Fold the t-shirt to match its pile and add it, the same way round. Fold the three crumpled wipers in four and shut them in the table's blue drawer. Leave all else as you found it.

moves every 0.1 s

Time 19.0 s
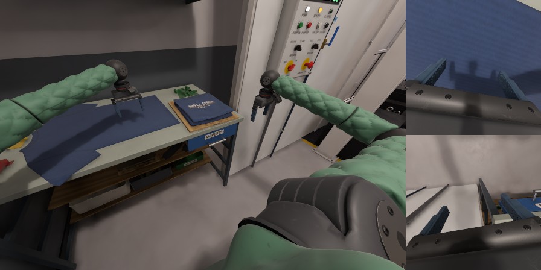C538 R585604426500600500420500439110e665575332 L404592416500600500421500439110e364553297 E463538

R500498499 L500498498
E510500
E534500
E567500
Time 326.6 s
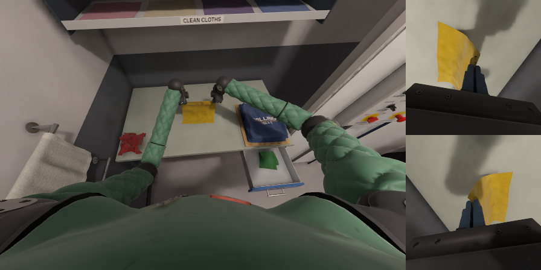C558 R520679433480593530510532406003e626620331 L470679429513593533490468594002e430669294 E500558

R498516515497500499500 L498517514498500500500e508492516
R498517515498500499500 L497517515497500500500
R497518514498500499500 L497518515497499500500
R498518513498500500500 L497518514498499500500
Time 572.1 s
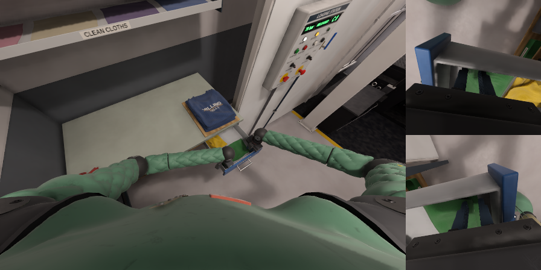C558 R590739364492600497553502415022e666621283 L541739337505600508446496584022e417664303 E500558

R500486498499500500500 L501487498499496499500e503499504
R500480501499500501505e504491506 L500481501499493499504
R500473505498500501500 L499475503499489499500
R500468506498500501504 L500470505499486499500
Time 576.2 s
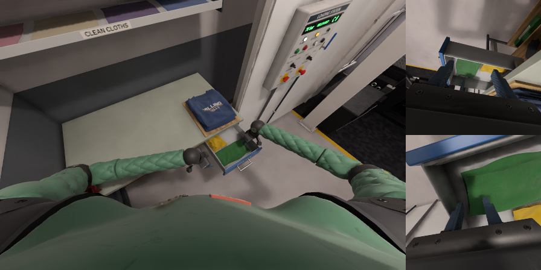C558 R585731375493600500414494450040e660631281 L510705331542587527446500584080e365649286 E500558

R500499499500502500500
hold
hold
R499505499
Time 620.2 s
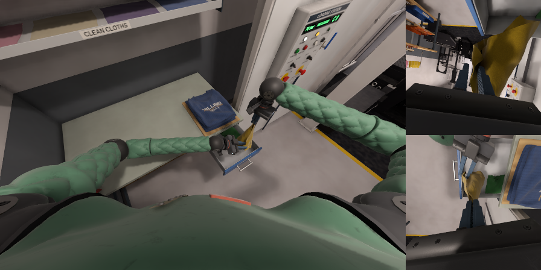C558 R569645360500600500426500568002e675599292 L568690348590541515484500599020e396647317 E500558

L502500499
hold
hold
L499498499500500499497
hold
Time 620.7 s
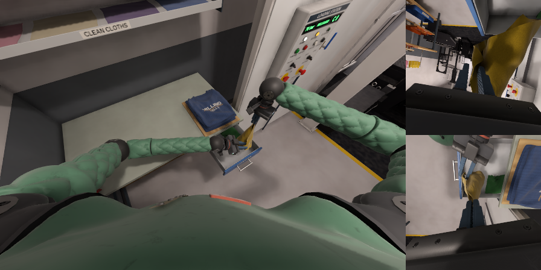C558 R569645360500600500426500568002e675599292 L569690348590541515484500599020e397647317 E500558

L499499499500500500500
hold
L499498499500500500496
hold
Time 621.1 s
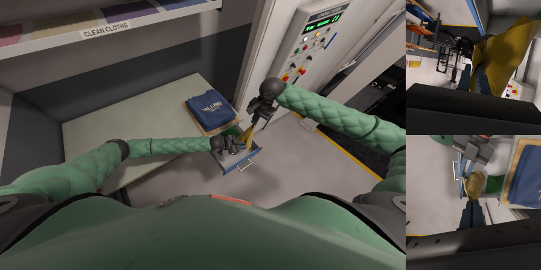C558 R569645360500600500426500568002e675599292 L569690348590541515484500599012e397647317 E500558

hold
L499499498
L499499498500500500496
hold
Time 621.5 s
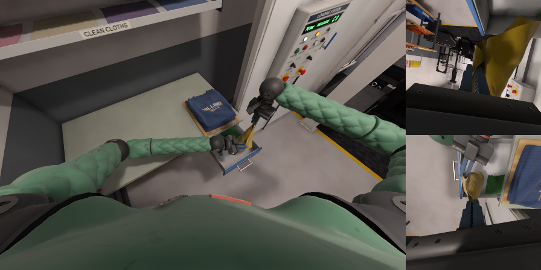C558 R569645360500600500426500568002e675599292 L569690348590541515484500599007e397647317 E500558

L499498499500500500497
hold
hold
hold
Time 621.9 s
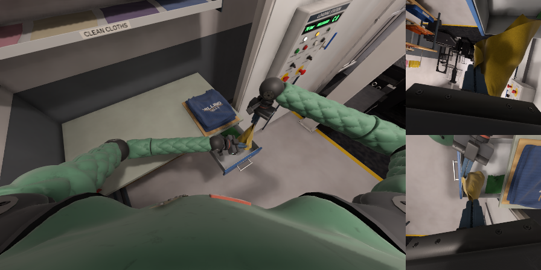C558 R569645360500600500426500568002e675599292 L569690348590541515484500599002e397647317 E500558

L500499499500500500497
hold
hold
L499498499500500500504
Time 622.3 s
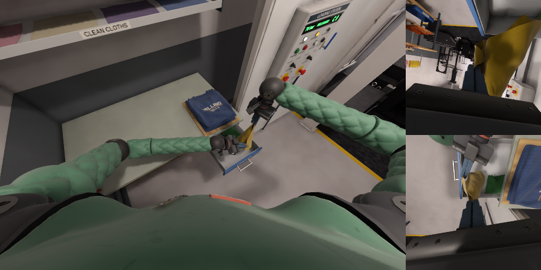C558 R569645360500600500426500568002e675599292 L569690348590541515484500599002e397647317 E500558

hold
hold
L499499498
hold
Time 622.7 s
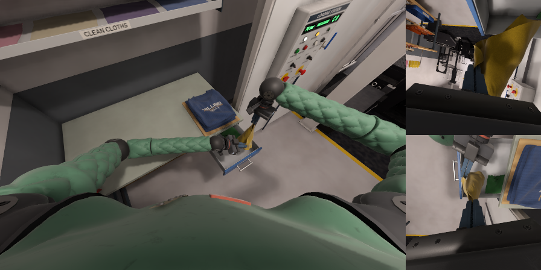C558 R569645360500600500426500568002e675599292 L569690348590541515484500599002e397647317 E500558

hold
hold
hold
hold
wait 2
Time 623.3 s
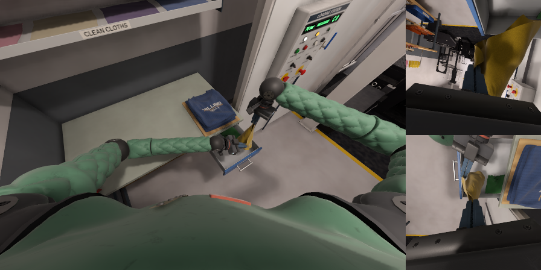C558 R569645360500600500426500568002e675599292 L569690348590541515484500599002e397647317 E500558

hold
hold
R499499499500496500500 L498498499500499501500
R500499499500492500500 L497498498500499502500
R501499499500489499500 L496498497500498502500
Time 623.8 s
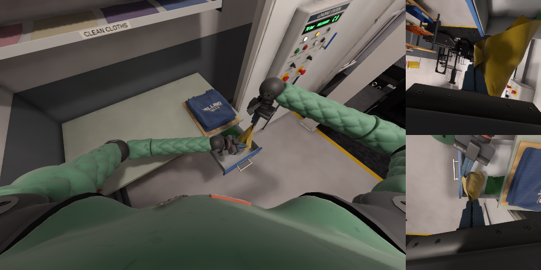C558 R569645360500600500423500563002e675599292 L568690348589542515483500599002e397648316 E500558

R501499500500488499500 L496496497500497503500
R501500500501486500500 L494496496499497504500
R502501500501485500500 L494496496499497504500
R503501500501484500500 L493496496499497504500
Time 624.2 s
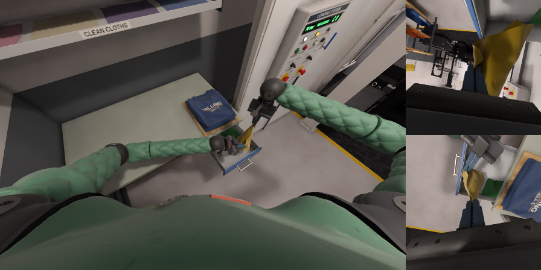C558 R570646361500600501412500547002e676598292 L567689347586547518479500598002e396650313 E500558

R503501500500483499500 L492495495499497504500
R504501500501483499500 L491496495499497504500
R503501501501482500500 L492495495499496504500
R504501500501482500500 L492494495499496504500
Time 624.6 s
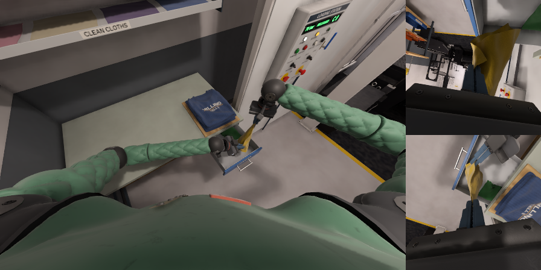C558 R572647361501600502404500527002e677596291 L564688346583552521475500597002e395652309 E500558

R504502500501482500500 L492494495499497505500
R504502500501482500500 L491494495499497505500
R504502501500482500500 L491494496499496505500
R504502501501482499500 L492494496499496504500
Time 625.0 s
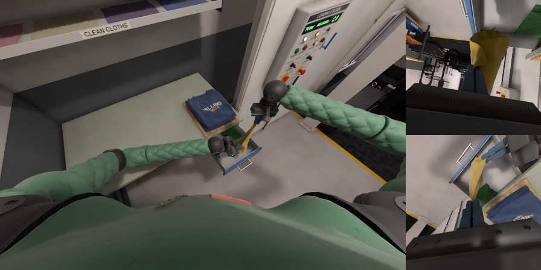C558 R574648362500600503400500501002e678594290 L561686344578558524470500596002e394654307 E500558

R503502500501483499500 L493495496499497504500
R503502499501483500500 L494494495498497505500
R503502499501484500500 L494494496498497505500
R504502500501484500500 L495493497498497505500
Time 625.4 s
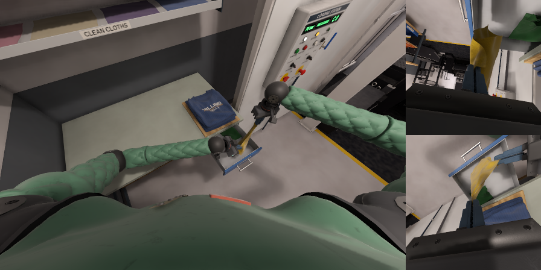C558 R576650362499600504404500473002e680592288 L558684343572564526465500594002e394654306 E500558

R504501500501484500500e502494500 L495493496498498506500
R504502500501484500500 L494492496498498506500
R503502500501484501500 L494492497498497506500
R503502500500484501500 L494491497498497505500
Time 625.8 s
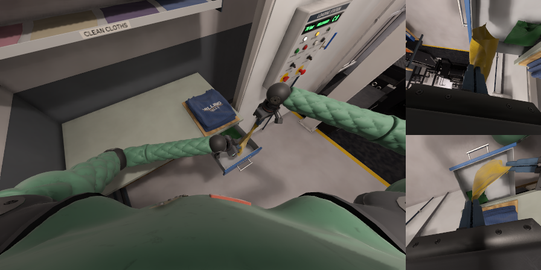C558 R578651363498600505412500452002e681590287 L556681342566570527462500593002e395653308 E500558

R504502500501483500500 L495490496498498506500
R505502499501483500500 L494491496498498506500
R505502499501484500500 L495491496497498506500
R504502500501484501500 L495491497497497506500
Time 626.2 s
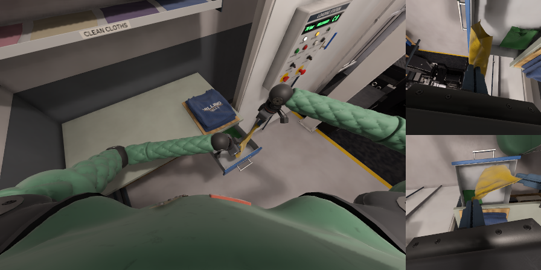C558 R580653363496600505426500433002e683588285 L554678340559577526459500591002e397652311 E500558

R503503500501484501500 L495491497498497506500
R504503500501484500500 L496491497498498506500
R504502499501484500500 L496491497497498505500
R504502499501484500500 L497491498497498505500
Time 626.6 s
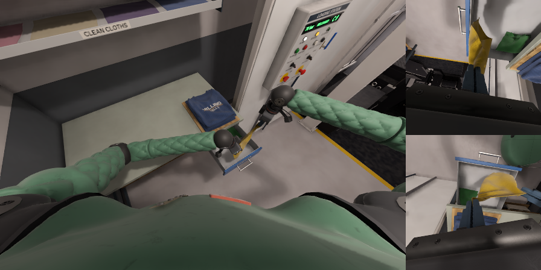C558 R582654363494600505441500419002e684586283 L553675340552581526456500590002e401651314 E500558

R504502499500484501500 L497492498497498505500
R503501499500484501500 L498492498498498506500
R504501500501484501500 L498491498498498506500
R504502500501483501500 L498490498497498505500
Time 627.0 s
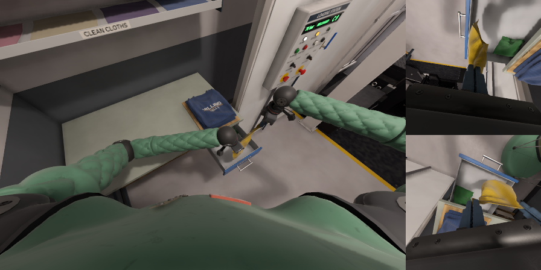C558 R583656363491600503462500407002e685585281 L552672340545586524454500589002e405650318 E500558

R504502499501483501500 L498490498497498505500
R504501499501482501500 L498490498497499505500
R505501499501482501500 L498490498497499506500
R505502499500482501500 L498490499497498506500
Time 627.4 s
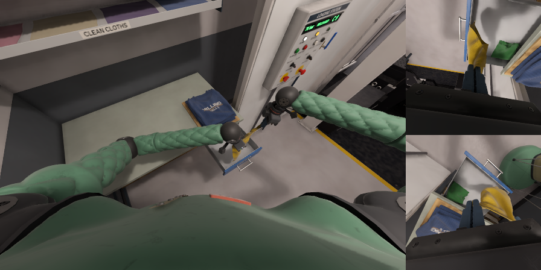C558 R585657363489599502487500401002e685584280 L551669339538590521452500588002e409648322 E500558

R504502499500482501500e499498503 L498490498497498505500
R503502499500483501500e500497503 L498490498497499505500
R504501499500483501500 L499490499497499505500
R504501499500483501500 L499491499498498505500
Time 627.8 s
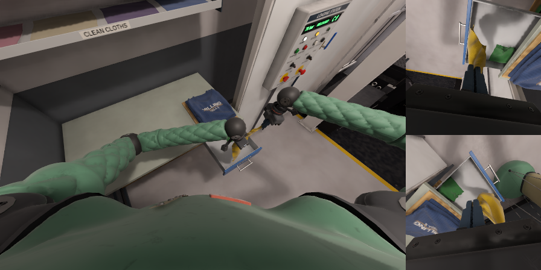C558 R588659363487599498515500401002e686582280 L551665339530594517450500586002e413646325 E500558

R503501499500484501500 L498491498497498505500
R502501499500485501500 L498492498497499505500
R502501499500486501500 L499493499498499504500
R502500499500486501500 L499493499498499504500
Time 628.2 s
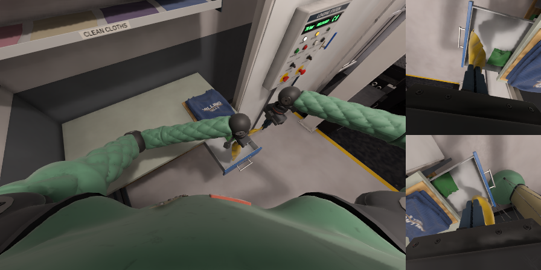C558 R589660363485599495535500406002e686582280 L551662339524596514448500586002e418645328 E500558

R502500499500487501500 L498494499498499504500
R501499499499489501500 L498496499498499503500
R500499499499491500500 L499497499498499503500
R499499499500495500500
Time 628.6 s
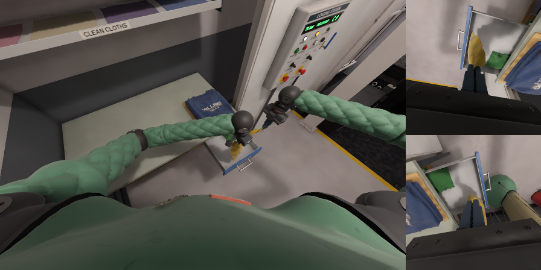C558 R590660363485598491551500414002e685582280 L551661339518598511447500585002e421644330 E500558

hold
hold
hold
hold
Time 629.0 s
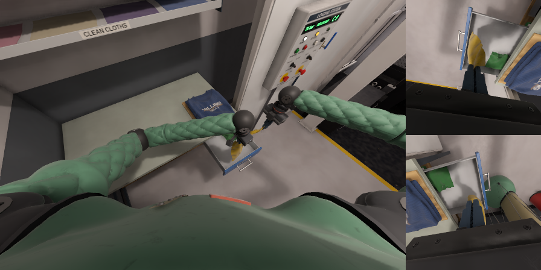C558 R590660363485598491553500415002e685582280 L551661339517598511447500585002e421644330 E500558

hold
hold
hold
hold
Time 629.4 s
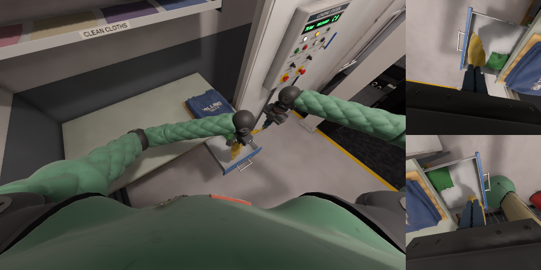C558 R590661363485598491553500415002e685582280 L551661339517598511447500585002e421644330 E500558

hold
hold
hold
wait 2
R499498499500495499500 L499498498500504500500
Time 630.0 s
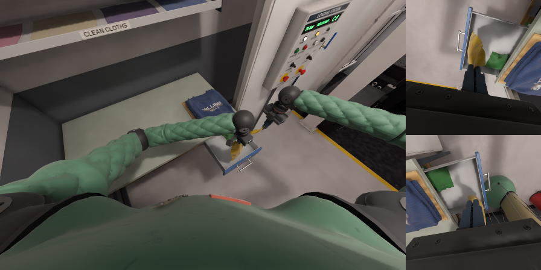C558 R590661363485598491553500415002e685582280 L551661339517598511447500585002e421644330 E500558

R499498499500490499500 L499498498500509500500
R499498499500487500500 L499498499500513500500
R499499499500485500500 L498499500500515500500
R499499499501483500500 L499499499500517499500
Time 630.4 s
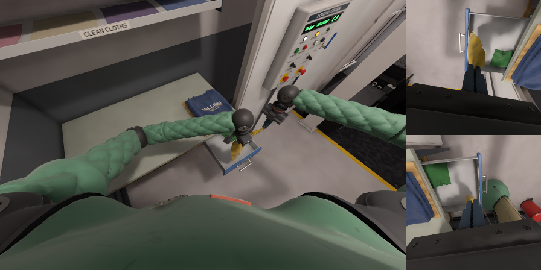C558 R590660363486598488564500423002e685583282 L551660339518598508459500591002e420641332 E500558

R499498498501482500500 L499499499500518499500
R499498498500482499500 L500498499500519500500
R498498499500481499500 L500498499500519500500
R498498499500482500500 L499498499500518500500
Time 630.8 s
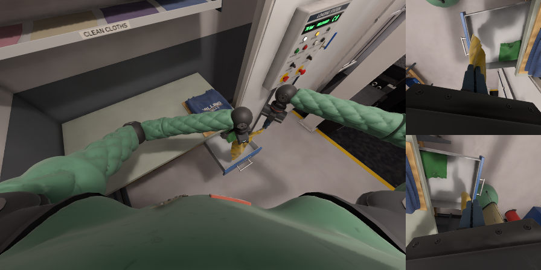C558 R590661363490598486582500442002e684583284 L551661339520598503484500599002e418636336 E500558

R499498499500484500500 L499498499500516500500
R499499498500486499500 L499498498500514500500
R499499498500488499500 L499499498500511500500
R499498499500493500500 L499498499500507499500
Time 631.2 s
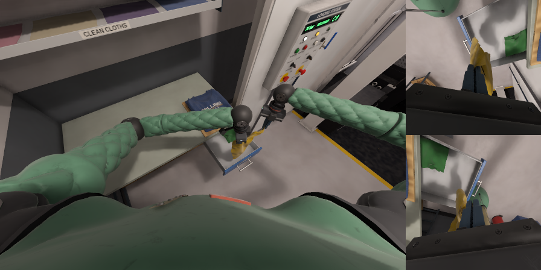C558 R590661363494598484593500464002e683584286 L551661339520598498508500600002e417633338 E500558

R499498499
L498499499500500500500
L498499499
hold
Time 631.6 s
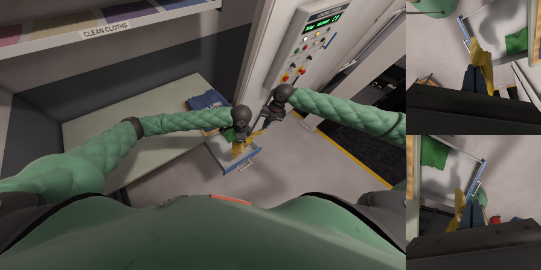C558 R590660363494598483594500466002e683584286 L551661339521598498510500600002e417632339 E500558

hold
hold
hold
hold
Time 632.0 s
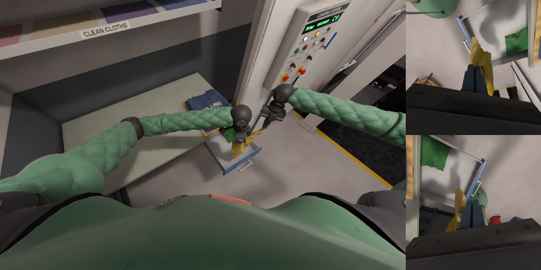C558 R590660363494598483594500466002e683584286 L551661339520598498510500600002e417632339 E500558

hold
hold
hold
hold
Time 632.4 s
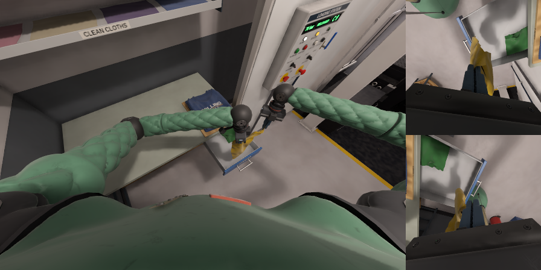C558 R590660363494598483594500466002e683584286 L551661339520598498510500600002e417632339 E500558

hold
hold
hold
hold
R497499499500503500500 L498496499500497500500
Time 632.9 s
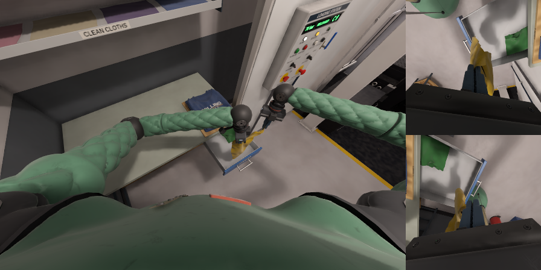C558 R589660363494598483594500465002e683584286 L551661339520598498509500600002e417632339 E500558

R495501498499507500500e497502506 L497494500500493499500
R491503497498511501500 L496490501500489499500e499500499
R487504497497512501500 L495487502500488498500
R483505497497514502500 L494483503501486498500
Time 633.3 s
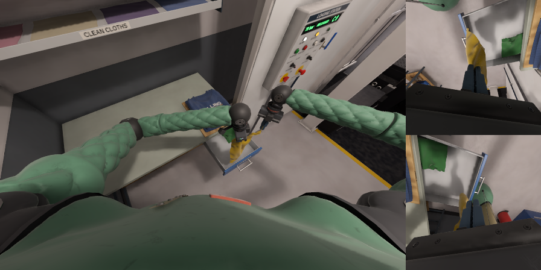C558 R587662362491598482588500453002e682585287 L550658340522598500496500600002e416633338 E500558

R481507496497515502500 L493482503501485498500
R481507496497516503500 L494479503500484499500
R480507496497516503500 L494479503500484499500
R480507496497516503500 L494479503501484498500
